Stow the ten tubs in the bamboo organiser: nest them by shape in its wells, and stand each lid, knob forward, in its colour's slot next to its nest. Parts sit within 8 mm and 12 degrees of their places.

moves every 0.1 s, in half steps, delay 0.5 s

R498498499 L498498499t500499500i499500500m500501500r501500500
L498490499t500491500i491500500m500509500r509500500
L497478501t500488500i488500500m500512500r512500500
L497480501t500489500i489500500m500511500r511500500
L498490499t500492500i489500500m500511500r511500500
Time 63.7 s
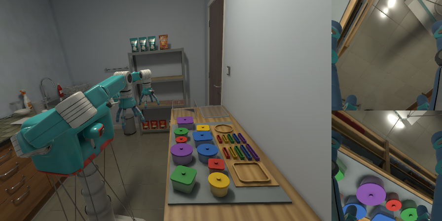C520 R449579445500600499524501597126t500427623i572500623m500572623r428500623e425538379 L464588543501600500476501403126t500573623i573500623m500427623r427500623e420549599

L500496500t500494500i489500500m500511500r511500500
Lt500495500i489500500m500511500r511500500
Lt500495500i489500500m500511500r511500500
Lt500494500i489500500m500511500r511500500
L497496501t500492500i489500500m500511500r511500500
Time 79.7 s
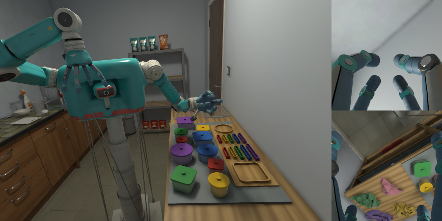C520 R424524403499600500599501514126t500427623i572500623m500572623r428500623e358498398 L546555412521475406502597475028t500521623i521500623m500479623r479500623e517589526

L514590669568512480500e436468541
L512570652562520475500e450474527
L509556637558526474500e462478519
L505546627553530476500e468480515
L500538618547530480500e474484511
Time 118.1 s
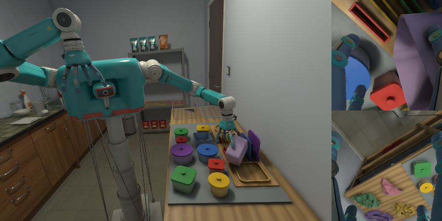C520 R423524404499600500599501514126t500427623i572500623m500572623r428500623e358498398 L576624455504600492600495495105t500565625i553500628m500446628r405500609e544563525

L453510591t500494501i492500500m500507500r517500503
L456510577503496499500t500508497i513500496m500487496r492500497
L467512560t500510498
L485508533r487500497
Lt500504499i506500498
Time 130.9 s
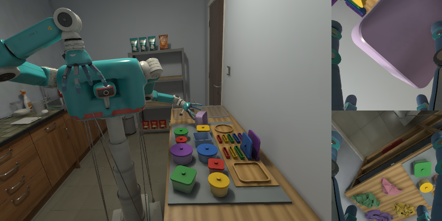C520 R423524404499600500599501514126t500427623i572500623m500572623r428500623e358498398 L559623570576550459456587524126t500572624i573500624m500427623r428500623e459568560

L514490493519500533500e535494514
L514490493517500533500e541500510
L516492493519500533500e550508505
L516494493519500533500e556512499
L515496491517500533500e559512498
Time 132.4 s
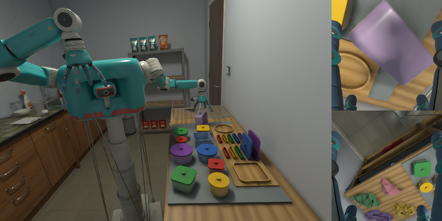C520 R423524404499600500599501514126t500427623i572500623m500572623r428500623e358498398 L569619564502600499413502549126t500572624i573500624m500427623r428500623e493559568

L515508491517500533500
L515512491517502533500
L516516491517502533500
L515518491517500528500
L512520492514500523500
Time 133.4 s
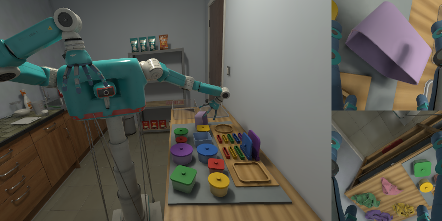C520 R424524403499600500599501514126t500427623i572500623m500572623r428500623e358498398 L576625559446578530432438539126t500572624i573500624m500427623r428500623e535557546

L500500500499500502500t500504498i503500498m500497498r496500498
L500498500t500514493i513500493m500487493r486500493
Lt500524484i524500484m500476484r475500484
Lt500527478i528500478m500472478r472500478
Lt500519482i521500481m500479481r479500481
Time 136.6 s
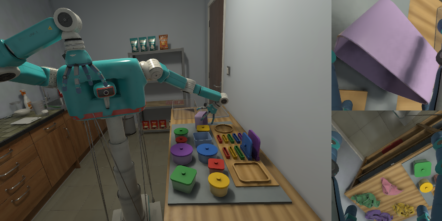C520 R423524404499600500599501514126t500427623i572500623m500572623r428500623e358498398 L571632563442575532436434539126t500578620i590500614m500420619r418500618e536561541

Li499500500
Li498500500
Li492500505
Li490500506
Li491500506
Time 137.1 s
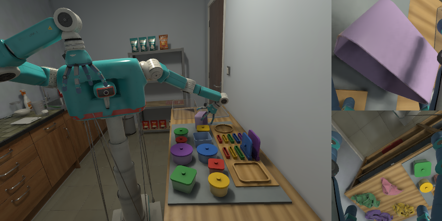C520 R423524404499600500599501514126t500427623i572500623m500572623r428500623e358498398 L572632563443575532436434539126t500578620i595500610m500423621r423500621e536561541

Lt500499500i492500505m500501500r500500501
Lt500490503i488500507m500509503r509500503
Lt500489502i487500505m500513502r511500503
Lt500491502i487500503m500510502r511500502
Li490500501m500506500
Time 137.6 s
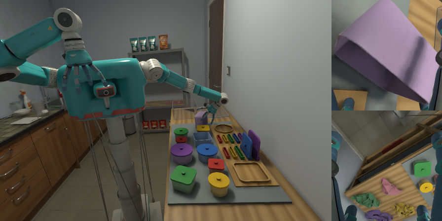C520 R423524404499600500599501514126t500427623i572500623m500572623r428500623e358498398 L572632563443575532436434539126t500578621i586500615m500422621r423500620e536561541

Li500500501m500503500r501500500
Lt500498500i501500501r501500501
hold
Li495500502m500503501r505500502
Lt500498502i489500503m500509502r511500503
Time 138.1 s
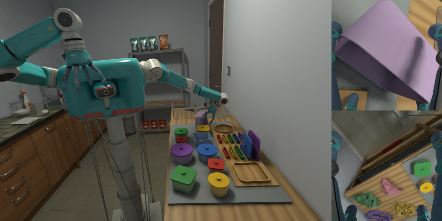C520 R423524404499600500599501514126t500427623i572500623m500572623r428500623e358498398 L572632563443575532436434539120t500568623i571500623m500434623r431500623e536561541

Lt500493502i482500504m500516502r518500503
Lt500490502i478500504m500519501r523500503
Lt500491501
Lm500508500
Lt500508498i496500500m500482499r502500500
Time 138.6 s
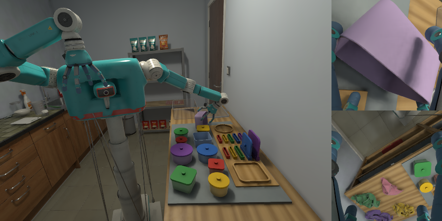C520 R423524404499600500599501514126t500427623i572500623m500572623r428500623e358498398 L572632563442575532436434539114t500565623i571500623m500437623r431500623e536561541

Li495500499m500480498
Li494500499r504500500
Lt500503499i493500500
Li493500501r507500501
Li492500501r508500501
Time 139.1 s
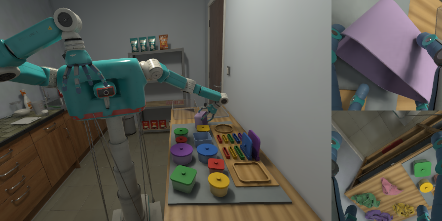C520 R423524404499600500599501514126t500427623i572500623m500572623r428500623e358498398 L572632563443575532436434539084t500554626i568500624m500457625r434500623e536561541

L497498501i491500502m500499500r509500502
L489494506494500489500i490500502r510500502
L477486514487500478500i489500503
L470482520485500472500i488500503r511500503
L468484520483500472500i487500503r512500503
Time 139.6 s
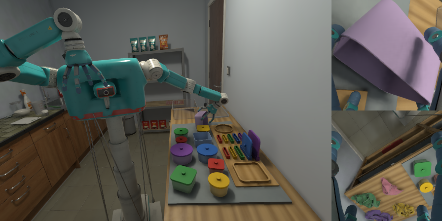C520 R423524404499600500599501514126t500427623i572500623m500572623r428500623e358498398 L571632563442575532436434539113t500564623i568500621m500437623r432500622e536561541

L470488516482500471500i487500504r513500503
L470490516483498472500i486500504r514500503
L469492518483498472500i485500504r515500503
L469494518483500474500r516500503e414510526
L469496518483500474500i484500503r517500504e410522514
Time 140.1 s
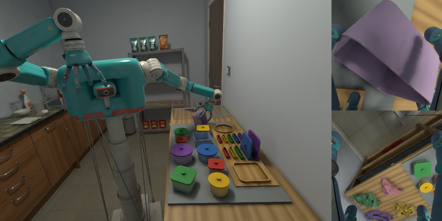C520 R423524404499600500599501514126t500427623i572500623m500572623r428500623e358498398 L566630566458588524425452545114t500564623i567500621m500436623r432500622e520558558

L470500516483500472500i483500503e410530503
L470502516483500472500r518500504e415534492
L470504516484500474500i482500503r519500503e422536484
L471506518486500477500i481500503r520500503e433534479
L472510517487500478500e441532474
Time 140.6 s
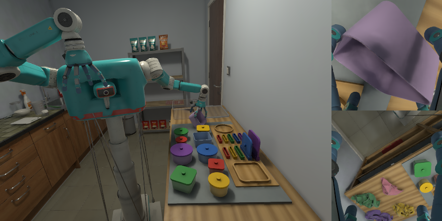C520 R423524404499600500599501514126t500427623i572500623m500572623r428500623e358498398 L559629570481598510416478550114t500564623i567500622m500436623r432500622e501558567

L472510515489500480500i480500503r521500503e448530473
L472512515490500483500i479500503r522500503e458524476
L475516514491500484500
L475518514491500485500i478500503r523500503
L476520512491500485500i477500503
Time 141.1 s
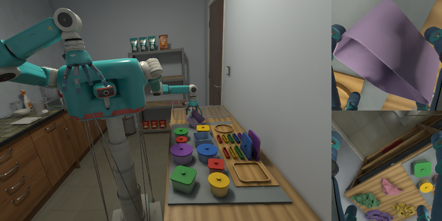C520 R423524404499600500599501514126t500427623i572500623m500572623r428500623e358498398 L552630574505600495414507551114t500564623i567500622m500436623r433500622e479567565

L478522513493500486500i477500502r524500503
L480522511494500489500i476500502r525500503
L481522510493500491500i476500502
L483524510493500491500i475500502r526500503
L484524509495500491500t500504499i479500504m500496500r523500504
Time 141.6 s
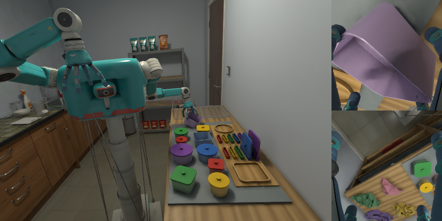C520 R423524404499600500599501514126t500427623i572500623m500572623r428500623e358498398 L545635578521597486417525549114t500564623i567500622m500436623r433500622e467572559

L490514504498500495500t500512498i488500506m500488499r514500506
L497504503499500497500i490500506r512500506
Li490500506r511500506
Li491500504r510500504
Li491500503r509500503
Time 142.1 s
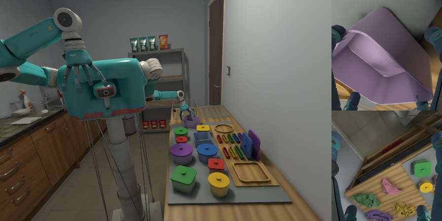C520 R423524404499600500599501514126t500427623i572500623m500572623r428500623e358498398 L540641581531593480420537547115t500564623i566500622m500436623r433500622e462574556

Li492500503r507500503
Li493500502r506500502
Li494500502r505500502
Li495500501r504500501
Li496500501
Li497500501r502500500
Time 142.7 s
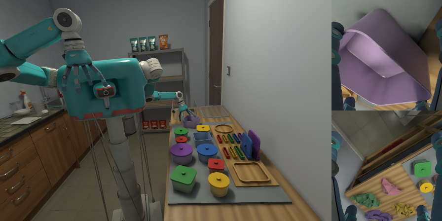C520 R423524403499600500599501514126t500427623i572500623m500572623r428500623e358498398 L539642582534592479421540547126t500576621i571500624m500424622r430500625e461575555

Li498500501r501500500
Li499500500
Li499500500r500500499
Li500500499r499500499
L500498500i501500499r498500499
Li502500499r498500499
Li503500499r497500499
Li503500499r497500499
Li503500499
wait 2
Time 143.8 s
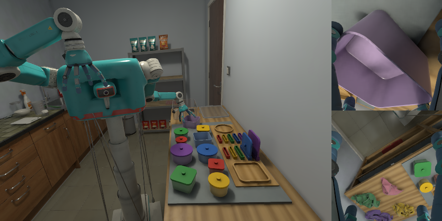C520 R423524404499600500599501514126t500427623i572500623m500572623r428500623e358498398 L539643582533592479421539547126t500576621i572500623m500424622r427500622e461575555

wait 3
L508484497505500509500
L516470491511502520500
L525468486517502526500
L528474485518500531500
L528482483519500533500
L528490483518502531500
L517496490511500520500
L505498498
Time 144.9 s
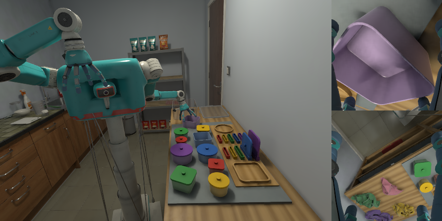C520 R423524404499600500599501514126t500427623i572500623m500572623r428500623e358498398 L540639581527595483419532549126t500576621i575500621m500424622r425500622e463573557

L500498500500500500500
hold
L500498500
hold
L498504499
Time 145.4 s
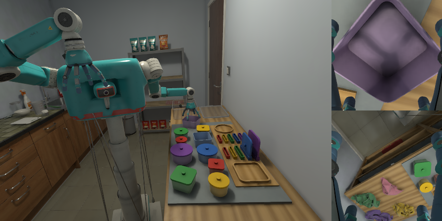C520 R424524404499600500599501514126t500427623i572500623m500572623r428500623e358498398 L547636577500600499414501552126t500576621i575500621m500424622r425500622e476571562

L496516499501500498500
L499524497
L499522497
L500516500t500489502i492500502m500512502r508500502
L499510502t500486502i489500502m500514502r512500502
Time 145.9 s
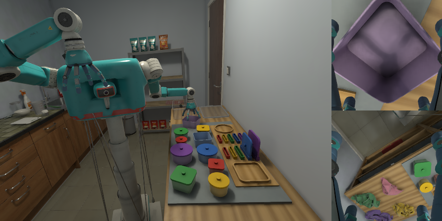C520 R424524404499600500599501514126t500427623i572500623m500572623r428500623e358498398 L547636577501600498415502552126t500576621i575500621m500424622r425500622e476571562

Lt500489501i492500501m500512500r508500501
Lt500502500i494500500m500498500r500500501
L500494500t500497502i494500502m500507503r508500503
L500488500t500491504i487500504m500516505r517500505
L509474495500502500500t500485504i481500504m500523504r524500504
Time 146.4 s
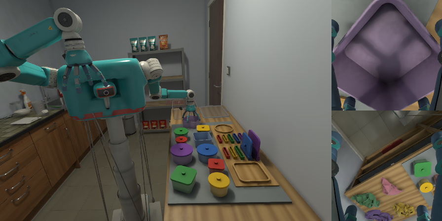C520 R423524404499600500599501514126t500427623i572500623m500572623r428500623e358498398 L546641577501600499415502552126t500574622i574500622m500426623r426500622e476573561

L526454484500504500500
L546442471500508500500t500487503e531492508
L565444457500512500500r521500504
L573450447500514500500
L574452444500514500500
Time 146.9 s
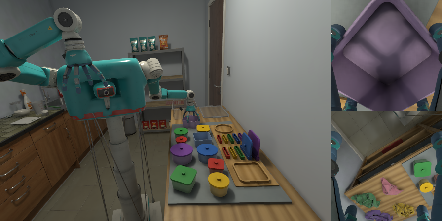C520 R423524404499600500599501514126t500427623i572500623m500572623r428500623e358498398 L546641577502600499415502552124t500569623i567500623m500432623r430500623e476572561

L573456441500516500500
L572460439500516500500
L572464434500516500500
L571470430500518500500
L569472426500518500500
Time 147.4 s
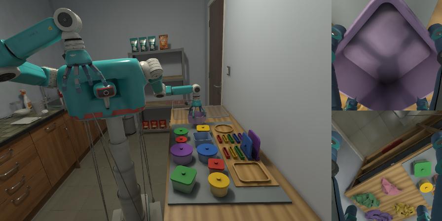C520 R423524404499600500599501514126t500427623i572500623m500572623r428500623e358498398 L560627567502600499419502559122t500568624i567500623m500433624r432500623e486570563

L565470425500518500500
L562470421500518500500e572496460
L559470418500518500500
L553470416500518500500
L548470414500518500500i481501504m499520504r521501504
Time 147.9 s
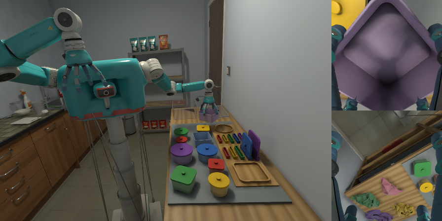C520 R423524404499600500599501514126t500427623i572500623m500572623r428500623e358498398 L580617549501600499430502571122t500568624i567500623m500433624r431500623e507567560

L542472411500520500500
L538472410500520500500
L533472408500518500500e552472456
L527472405500518500500i481501503m499521503r521501504e550468456
L522474403500520500500i481501503m499521504r521501504
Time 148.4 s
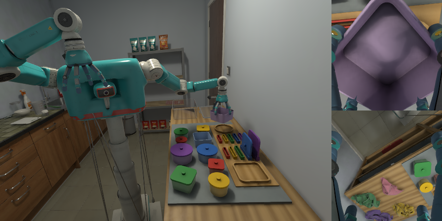C520 R424524403499600500599501514126t500427623i572500623m500572623r428500623e358498398 L598609524501600499444501583122t500568624i567500623m500433624r431500623e530564546

L517478399498520499500i481501503m499521504r521501504
L511484399498520499500i481501503m499521503r521501504
L504494398500518500500i482501503m499521503r521501504
L500498399500518500500t500488502i482501503m499521503r521501504
L496500397498518499500i482502503m499520504r521502504
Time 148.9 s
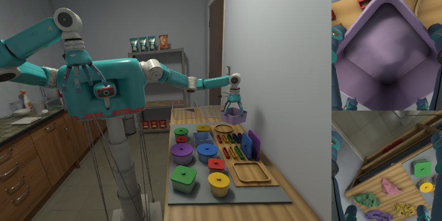C520 R424524403499600500599501514126t500427623i572500623m500572623r428500623e358498398 L606602501500600499459501591122t500568624i567500624m500432624r431500623e542559535

L490500397498520499500i481502503m499521504r521502504
L487500400500518500500i481502503m498521504r521502504
L482502400500518500500i482502503m498521503r521502504
L478502400500518500500i482502503m498521503r521502504
L473506401500516500500i482502503m498521503r521502504
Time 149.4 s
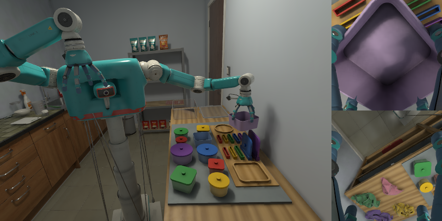C520 R423524403499600500599501514126t500427623i572500623m500572623r428500623e358498398 L608599472500600499476501597122t500568624i566500624m500433623r431500623e551556517

L471516406498516499500i482502503m498521503r521502504
L475540423498514499500i482502503m498521503r521502504
L482570448500508500500i482502503m498521504r521502504
L485590462499506502500i481502503m498520504r521502504
L487596469497506501500i481502503m498521503r521502504
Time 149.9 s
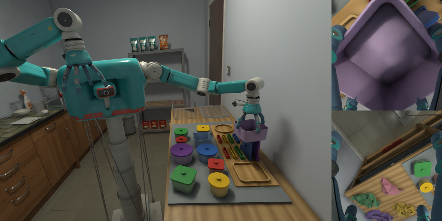C520 R423524403499600500599501514126t500427623i572500623m500572623r428500623e358498398 L604600444500600500494500600122t500568623i566500624m500433624r431500623e554556497

L487588473498504499500i482502503m498521503r521502504
L489572478i482502503m498521503r521502504
L494546487500502500500i482502503m498521503r521502504
L499520497t499488503i482502503m498521504r521502504
L499502502t499488503i482503503m498521504r521502504
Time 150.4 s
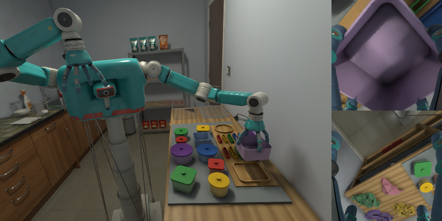C520 R423524403499600500599501514126t500427623i572500623m500572623r428500623e358498398 L598615425500600500504500600122t500568623i567500624m500433624r431500623e550561480

Lt499488503i482503503m498521504r521503504
Li482503503m498521503r521503504
Li482503503m498521503r521503504
Lt499487503i482503503m498521503r522503504
L499502502498502499500t499487503i482503503m498520504r522503504
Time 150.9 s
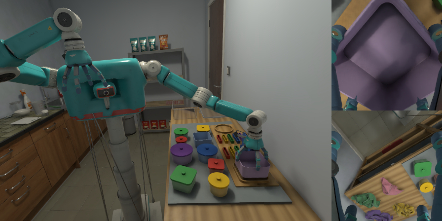C520 R424524403499600500599501514126t500427623i572500623m500572623r428500623e358498398 L596632420500600499507501600122t500568623i567500624m500433624r431500623e546564470

L499510504t499487503i482503503m498520504r522503504
L497516503t499488503i482503503m498521504r522503504
L499518502501502498500t499488503i482503503m498521504r522503504
L499516502t499488503i482503503m498521504r522503504
L497514501500500500500t499490502i487502502m498516503r516502503
L499506502t500497501i496501501m499505502r505501502
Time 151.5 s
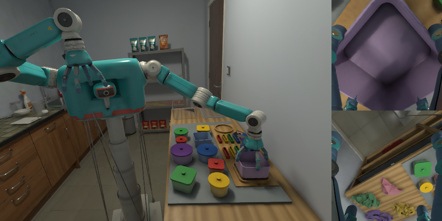C520 R423524403499600500599501514126t500427623i572500623m500572623r428500623e358498398 L596633420500600499508501600122t500568624i567500624m500433624r431500623e545565471

Lt500501500i501500500m500499500r499500500
Lt500502500i502500500m500498500r498500500
Lt500503500i503500500m500497500r497500500
Lt500504500i503500500m500497500r497500500
Lt500505499i505500499m500495499r496500499
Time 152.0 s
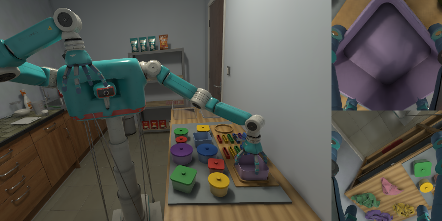C520 R423524403499600500599501514126t500427623i572500623m500572623r428500623e358498398 L596638420501600499509501600123t500568623i567500624m500432624r431500623e544566469

hold
Lt500501499i503500499m500498499
Lt500500499
L500484500i501500499
L499462502
L497446507
L491440518
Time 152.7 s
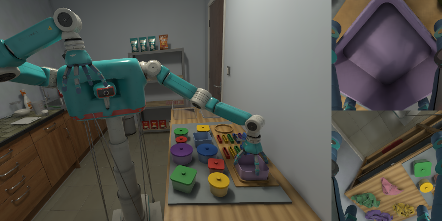C520 R423524403499600500599501514126t500427623i572500623m500572623r428500623e358498398 L596638420501600499509501600126t500576622i574500622m500424622r425500622e544565469

L480446539t500494501i496500501m500507501r507500501
L462458569500498500500
L451466588m500504501r504500501
L447470593499498502500t500498501i496500502m500502501r502500501
L448480591499498502500t500495502i490500503m500507502r508500502
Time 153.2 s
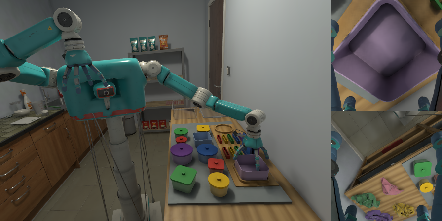C520 R423524403499600500599501514126t500427623i572500623m500572623r428500623e358498398 L596630421501600499509501600126t500576621i575500622m500425622r424500622e546565473

L448494591500498500500t500498500i497500500m500502500r502500500e472512601
L448504591500498500500t500496502i493500502m500506502r506500502e463512597
L449510594500498500500t500501499i503500499m500497499r498500499e457508595
L450514592500498500500i502500499m500498499r498500499
L449516594500498500500
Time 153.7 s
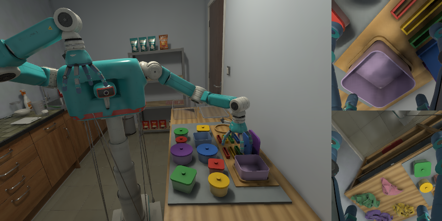C520 R423524404499600500599501514126t500427623i572500623m500572623r428500623e358498398 L584620441501600499507501600125t500569623i570500623m500431624r431500623e547569502

L450518592502498501500
L450520592502498501500
L450520592500498500500
L450520592500498500500
L454522583500498500500e430488560
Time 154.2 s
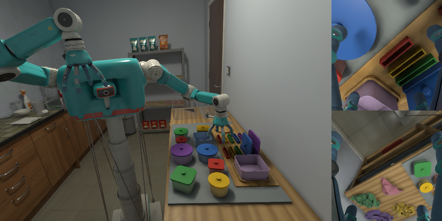C520 R423524404499600500599501514126t500427623i572500623m500572623r428500623e358498398 L570623466502600498505501600120t500567623i567500624m500433624r434500624e537571529

L462524569500498500500e436492546
L475518546
L490506520
hold
hold
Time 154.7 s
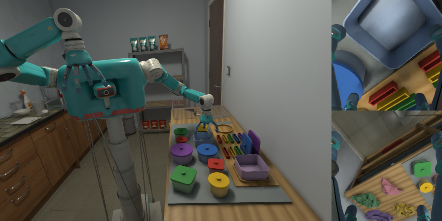C520 R423524404499600500599501514126t500427623i572500623m500572623r428500623e358498398 L557629492502600499503501600121t500568623i568500623m500433623r433500623e519567552

L500520500499500502500
L500538500
L500536500
L500524500t500494500i496500500m500504500r504500500
L500514500t500487500i488500500m500512500r512500500
